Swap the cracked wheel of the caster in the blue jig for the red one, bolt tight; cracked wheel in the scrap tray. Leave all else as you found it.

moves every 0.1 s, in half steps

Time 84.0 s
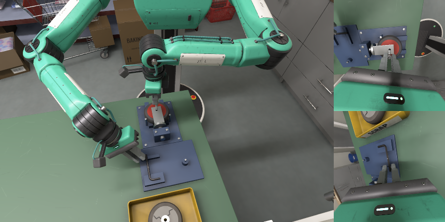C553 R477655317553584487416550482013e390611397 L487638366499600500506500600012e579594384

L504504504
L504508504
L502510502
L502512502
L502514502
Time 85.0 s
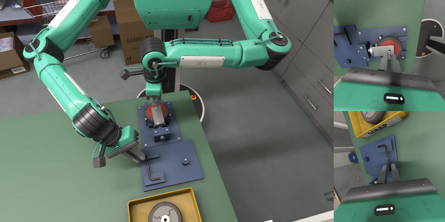C553 R477655317553584487416550482013e390611397 L487640366498600500506500600012e579596385

L504494504
L502492504
R502496504
L500500506
L502506504
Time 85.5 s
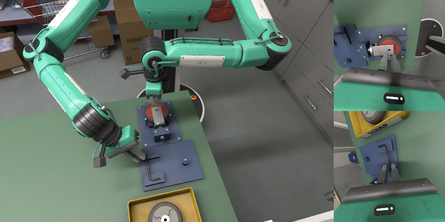C553 R477655317553584487416550482013e390611397 L488640367499600500506500600012e579596384

L502508502
L502508502
hold
hold
L504500502
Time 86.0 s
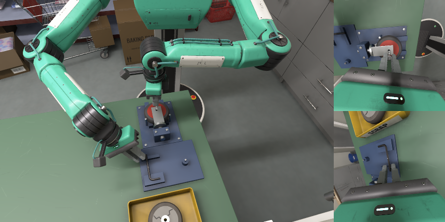C553 R477655317553584487416550482013e390611397 L487640367498600500506500600012e579596385

L504494502
L502492500
L502494498
L502500498
L502506500
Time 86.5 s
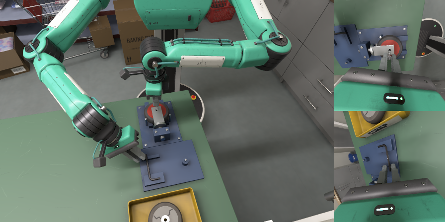C553 R477655317553584487416550482013e390611397 L488640366499600501506500600012e579596384

L502508502
L502508502e500498500
hold
hold
hold
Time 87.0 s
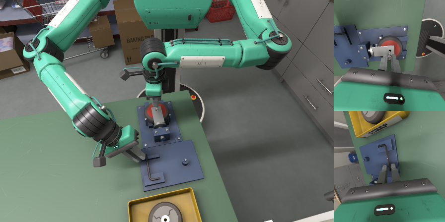C553 R477655317553584487416550482013e390611397 L487640366498600500506500600012e579595384

hold
L504500502
L502494502
L500492504
L500494506
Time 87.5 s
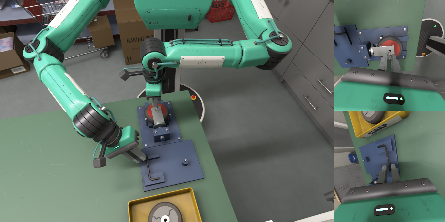C553 R477655317553584487416550482013e390611397 L487640366499600501506499600012e579595384

L500500506
L502504504
L502508502
L502508502
hold
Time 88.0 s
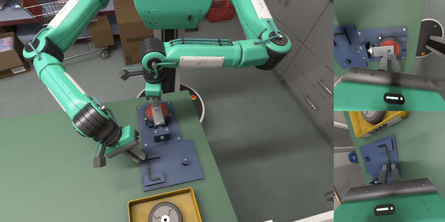C553 R477655317553584487416550482013e390611397 L487641366498600500506500600012e579596384

hold
L502500502
L504494502
L506492502
L508494504
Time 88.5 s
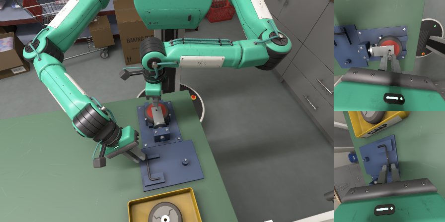C553 R477655317553584487416550482013e390611397 L487640366499600501506500600012e579595384

L506500504
L502504502
L500506502
L502506502
hold
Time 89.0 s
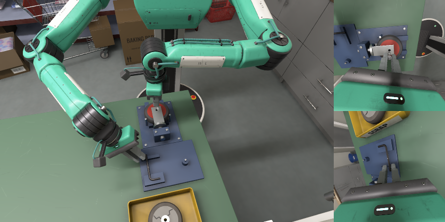C553 R477655317553584487416550482013e390611397 L488641366499600500506500600012e580596385

hold
L502508502
hold
L502506502
L504500502
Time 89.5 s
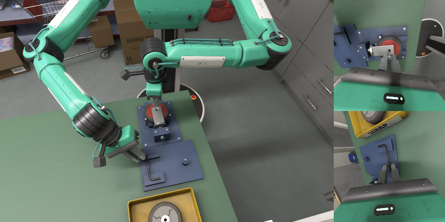C553 R477655317553584487416550482013e390611397 L488641366498600500506500600012e580596385

L504492502
L500492504
L496494506
L496500504
L500504502
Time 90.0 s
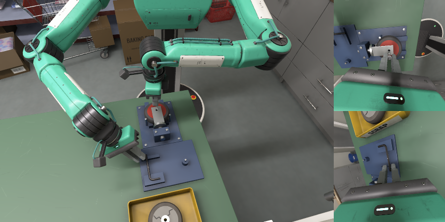C553 R477655317553584487416550482013e390611397 L487640367499600500506500600012e579596384

L502508502
L504508502
hold
hold
hold
L502500502
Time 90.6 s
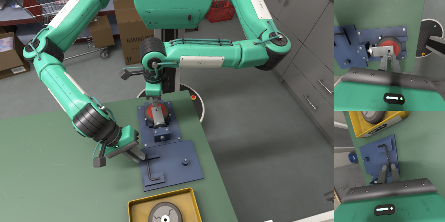C553 R477655317553584487416550482013e390611397 L487641367498600500506500600012e579596385

L502494502
L502492500
L502494500
L502500500
L502504502
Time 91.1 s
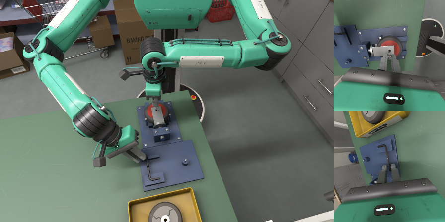C553 R477655317553584487416550482013e390611397 L487640366499600501506500600012e579596384

L502506502
L502506502
hold
hold
L502500502
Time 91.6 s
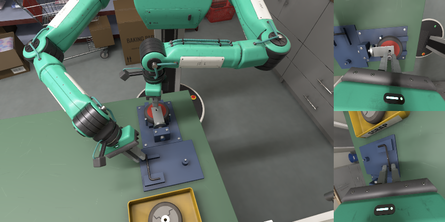C553 R477655317553584487416550482013e390611397 L487641366498600500506500600012e579596385

L502494502
L504492502
L506494504
L506500504
L504504502
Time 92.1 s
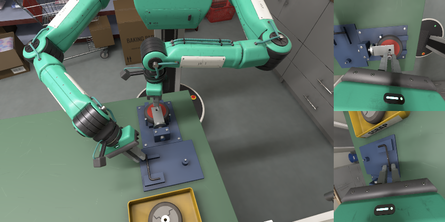C553 R477655317553584487416550482013e390611397 L488640366499600500506500600012e580596385

L502506502
L500506502
hold
L502506502
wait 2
L504500502
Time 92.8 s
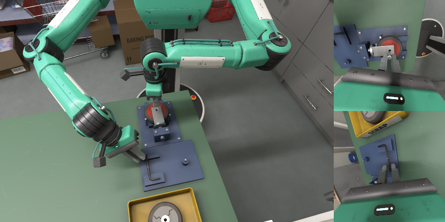C553 R477655317553584487416550482013e390611397 L488641366498600500506500600012e580596385

L504494502
L502492504
L502494506
L500500506
L502504504
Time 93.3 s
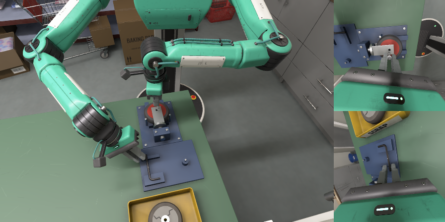C553 R477655317553584487416550482013e390611397 L488640367499600500506500600012e580596385

L502506504
L502506502
Le502498500
hold
hold
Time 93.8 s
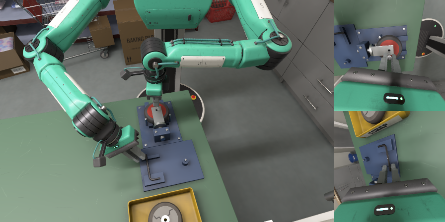C553 R477655317553584487416550482013e390611397 L488641367498600500506500600012e580596385

hold
R512512501 L504496502
R520526501 L504490502
R522528501 L502486502500506500500
R518520501 L500488504500514502500
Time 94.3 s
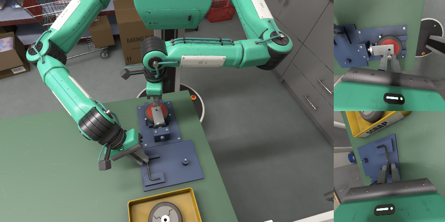C553 R480659316553584487416550482013e392613396 L488640367499600501507499600012e580595384

R514516501 L500494504502524504500
R512514499 L500496502502532504500
R510510499 L500498502504534506500
R506504502498500500487 L500498502504534506500
L502500502502536504500
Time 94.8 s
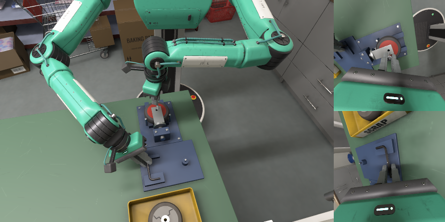C553 R483663316553584486415550482008e394614396 L487639367495600504535498594012e581596385

R504502502 L502500502502536504500
L502498502504536506500
L502498502504536506500
L502498502502536504500e502498500
L500498502502536504500
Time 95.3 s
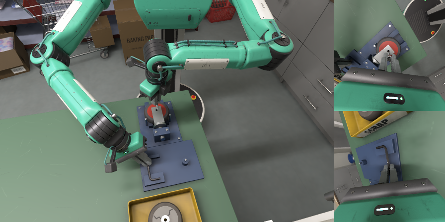C553 R483663316553584486416550481005e395614396 L487639367493599508565498576012e581596385

L500498502502536506500
L502500502502534506500
L502498502502534504500
L502498502504532504500
L500498504502524504500
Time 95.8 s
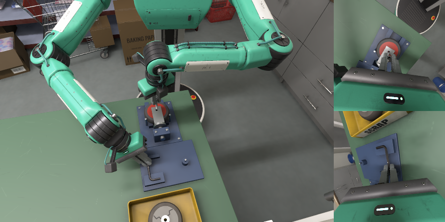C553 R483663316553584486416550481005e395614396 L487639367493599513586499552012e581596385

L502498502500516502500
hold
L502498502
hold
hold
R502480502
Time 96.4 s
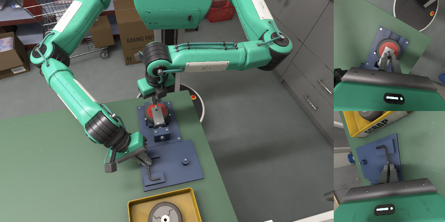C553 R483663316553584486416550481005e395614396 L487639367493599514589500545012e580596385

R500458502500498500500
R496438502492492500500
R492438504484484499500
R488452505478478499500
R486474505474474497500
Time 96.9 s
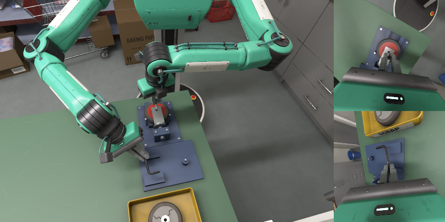C553 R481650316555582483418548468005e391610396 L487639367493599514589500545012e581596385

R488484505474474497500
R486484503474474497500
R486480505474474497500
R486482505474474497500
R488482505474474497500
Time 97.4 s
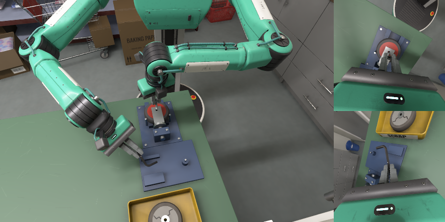C553 R477646317561576478431537438005e384611401 L487639367493599514589500545012e581596385

R488482505474474497500
R486482505474474497500
R488484505474476497500
R486482505472476497500
R486480507472474497500
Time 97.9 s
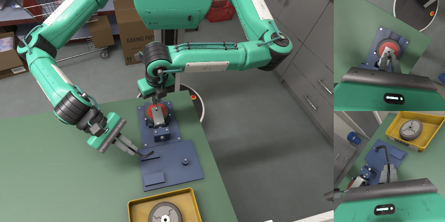C553 R473642317568569475449520416005e380613406 L487639367493599514589500545012e581596385

R488482507474474499500
R488482505474474499500
R488482507474474497500
R488484509474474497500
R488486509474474497500
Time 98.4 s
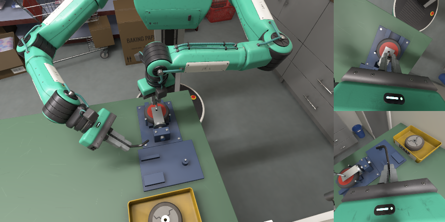C553 R469638319575562476472498404005e377614409 L487639367493599514589500545012e581596385

R489486511474474497500
R491488512474474499500
R493488514474474499500
R493488516474474497500
R493492518474474497500
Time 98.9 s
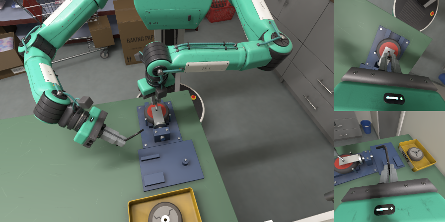C553 R466635322581555481495474404005e375617412 L487639367493599514589500545012e581596385

R495494518474474497500
R497496520474474497500
R499496522474474497500
R497496524474474499500
R497498526474474499500
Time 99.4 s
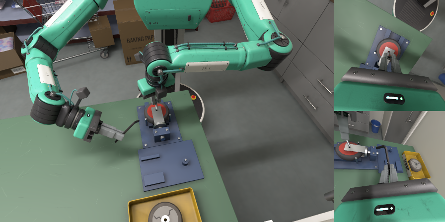C553 R465634327586550489517451414005e375620415 L487639367493599514589500545012e581596385

R497498524474474497500
R499498524474474497500
R499498524474472499500
R497498524474474499500
R495498524474474497500
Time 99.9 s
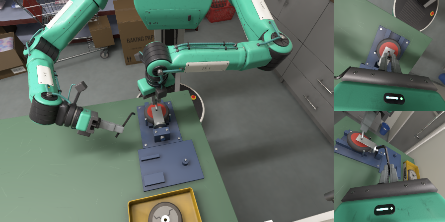C553 R464634333588547498535432436005e375623417 L487639367493599514589500545012e581596385

R495500526474474497500
R497498526474474497500
R497498524474474497500
R497500524474474499500
R497500524474474499500
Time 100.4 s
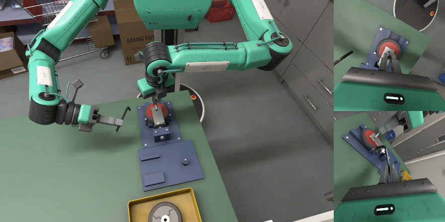C553 R462635339588546508546418465005e375625418 L487639367493599514589500545012e581596385

R495500524474474499500
R495500522476476497500
R497498520480478499500
R499498516486484499500
R501498510490490501500e500494496
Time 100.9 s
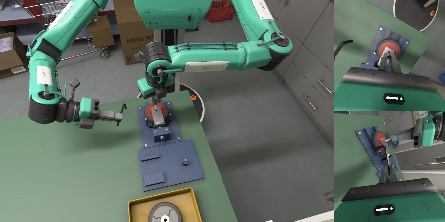C553 R461635344586548517549413492005e375626418 L487639367493599514589500545012e581596385

R500498506494496500500
R500498504498498500500
hold
R502498504498498500500
hold
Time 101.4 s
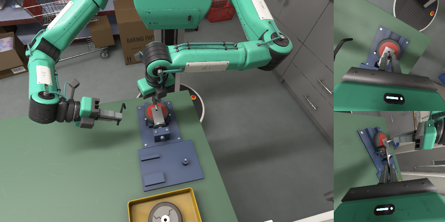C553 R461635345586548518549413496005e375625418 L487639367493599514589500545012e581596385

hold
hold
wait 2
L502500502504500502500
L502502502508500504500
L502502502
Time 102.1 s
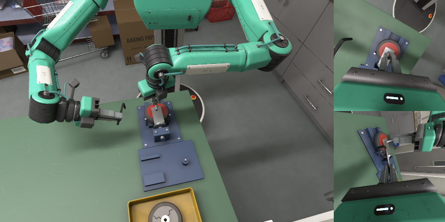C553 R461635345586548518550413496005e375625418 L487639367491598518589500546012e581597385

hold
hold
L502502502
L502508502
L502510502
L502508502
